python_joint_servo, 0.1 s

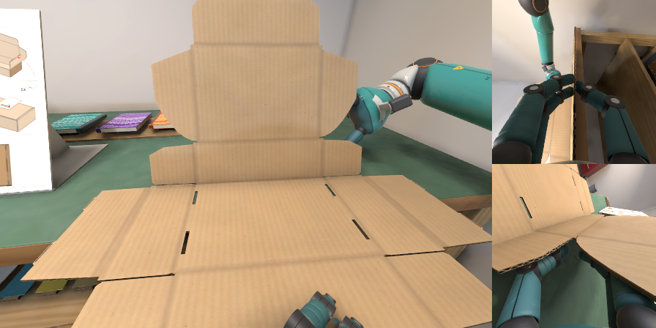R joints 47 39 -8 63 -75 97 117, 512 -203 909, -10 90 -42, 33 43 84, 15, tips 0 -17 146, 12 16 147, -12 15 147. L joints -7 19 -49 120 -123 11 123, 253 -97 856, 52 -85 -2, -2 2 -100, 0, tips 0 8 145, 12 -6 145, -12 -5 147. Torso joints 474. Base. Head -9 30. Camera 197 -15 1051, 85 -14 -50, -16 -99 0
right.servo_j([0.812, 0.680, -0.135, 1.095, -1.309, 1.701, 2.050])
right.gripper.move(0.015)
right.move_thumb(0.000, -0.017, 0.146)
right.move_index(0.012, 0.016, 0.147)
right.move_middle(-0.012, 0.015, 0.147)
left.servo_j([-0.119, 0.340, -0.847, 2.103, -2.150, 0.187, 2.155])
left.gripper.move(0.000)
left.move_thumb(0.000, 0.008, 0.145)
left.move_index(0.012, -0.006, 0.145)
left.move_middle(-0.012, -0.005, 0.147)
torso.move(0.474)
base.move(0.000, 0.000, 0.000)
head.move(-0.165, 0.522)

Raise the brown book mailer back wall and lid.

right.servo_j([0.746, 0.752, -0.037, 1.200, -1.316, 1.655, 2.133])
right.move_index(0.012, 0.015, 0.147)
right.move_middle(-0.012, 0.015, 0.146)
left.servo_j([-0.121, 0.337, -0.844, 2.106, -2.155, 0.191, 2.155])
left.move_thumb(0.000, -0.019, 0.128)
left.move_index(0.012, 0.014, 0.135)
left.move_middle(-0.012, 0.018, 0.134)
head.move(-0.163, 0.521)
